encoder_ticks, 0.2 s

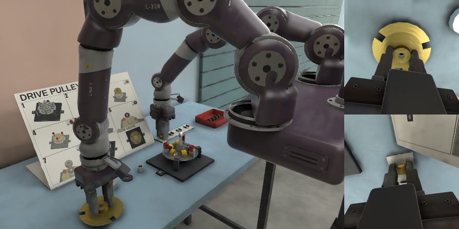R joints -17 72 17 49 0 42 -73, 557 -38 865, 0 0 -100, 100 0 0, 20. L joints 32 46 34 90 0 11 -32, 367 378 868, -1 0 -100, 0 -100 0, 34. Torso joints 827. Base. Camera -162 676 1344, 64 -68 -36, -73 -68 0
1857,2866,2245,2601,2048,2526,1213,20,2408,2575,2431,3069,2050,2168,1689,34,827,0,0,2048

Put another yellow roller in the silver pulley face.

1858,2855,2249,2609,2048,2522,1211,17,2408,2573,2432,3071,2049,2168,1690,0,827,0,0,2048
